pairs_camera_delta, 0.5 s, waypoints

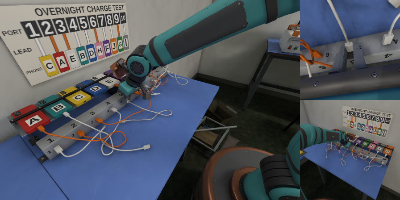R -107 -4 610, -36 56 75, -59 49 -64, 15. Camera 403, -2 -80 -59

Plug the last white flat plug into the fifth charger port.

position x=+4 y=-7 z=-11 rotation rx=+0.5 ry=-0.7 rz=+0.9 grip=+15
